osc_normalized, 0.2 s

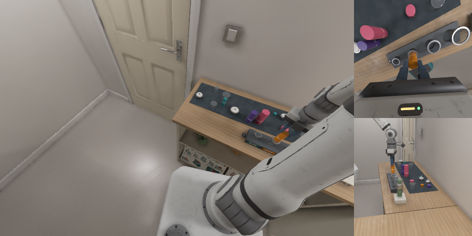R 395 -244 1011, 1 0 -100, -59 -81 0, 25. Base. Camera -8 166 1568, 55 12 -83, 22 -98 0

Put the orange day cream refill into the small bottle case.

[0.002, 0.001, -0.191, 0.003, 0.005, 0.000, 0.65, 0.000, 0.000, 0.000]
